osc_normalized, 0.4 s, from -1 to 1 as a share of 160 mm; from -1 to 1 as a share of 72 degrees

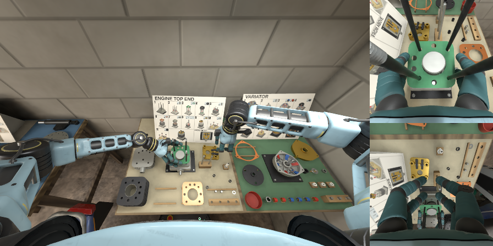R 404 -172 1005, 0 0 -100, -100 -2 0, 16, tips 18 -16 131, 19 16 131, -19 16 131, -19 -16 131. L 406 38 912, -1 -77 -64, -100 0 0, 89, tips 19 55 133, 19 -50 134, -19 -58 132, -19 58 132. Base. Head 0 52. Camera 129 0 1525, 62 0 -79, 0 -100 0

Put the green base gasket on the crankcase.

[0.000, 0.000, 0.000, 0.000, 0.000, 0.000, 0.70, 0.000, 0.000, 0.000, 0.000, 0.000, 0.000, 0.000, 0.000, 0.000, 0.000, 0.000, 0.000, -0.002, 0.004, -0.121, 0.000, 0.000, 0.000, -0.57, 0.000, 0.000, 0.000, 0.000, 0.000, 0.000, 0.000, -0.030, -0.006, 0.000, 0.028, -0.008, 0.000, 0.000, 0.000, 0.000, 0.000]
